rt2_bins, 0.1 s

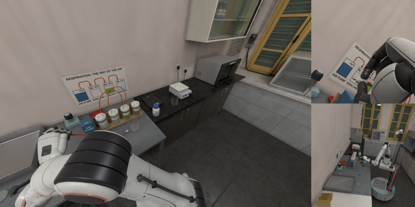R 528 524 206, 83 0 -55, 55 5 83, 0, tips 25 51 154, 26 78 156, 9 64 90, -14 60 80, -31 59 72. Base. Camera 22 133 719, 75 -25 -61, -31 -95 0

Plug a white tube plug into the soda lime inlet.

0 132 112 137 116 121 129 255 128 128 128 128 128 128 128 128 128 128 128 128 128 128 128 128 128 128
